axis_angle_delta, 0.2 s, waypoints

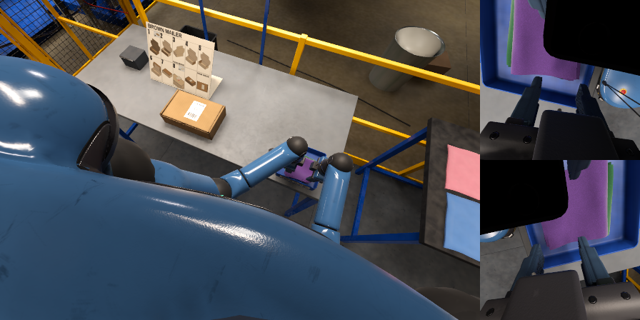R 475 -156 93, 15 12 -98, 99 0 15, 51. L 475 -57 93, 15 -12 -98, -99 0 -15, 51. Base. Camera 84 24 896, 36 17 -92, 42 -91 0

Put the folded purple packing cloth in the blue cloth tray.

right position: -0.2 -0.1 2.9; rotation: -0.22 -0.98 0.01 1.0; gripper: 5.7
left position: -0.3 1.1 2.9; rotation: -0.02 -1.00 0.01 0.7; gripper: 5.7
base: 0.0 0.0 0.0
